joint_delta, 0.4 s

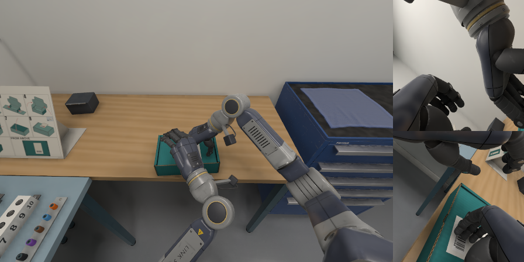R joints 19 58 -53 80 73 -90 -43, 490 -16 90, 0 -5 -100, 2 100 -5, 47, tips 15 15 124, 21 78 125, 4 78 125, -12 79 122, -27 80 109. L joints -87 16 35 103 -104 -78 44, 450 70 191, 62 65 -43, -56 -1 -83, 32, tips 15 -24 124, 21 -70 126, 4 -71 125, -12 -71 122, -28 -73 110. Torso joints 577. Base. Camera 114 -2 582, 71 0 -70, -1 -100 0

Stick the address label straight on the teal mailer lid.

R531561551503552417496501t500500500i500500500m500500500r500500500l500500500 L516338517645604501485530t500515500i500485500m500485500r500485500l500485499 B500500500
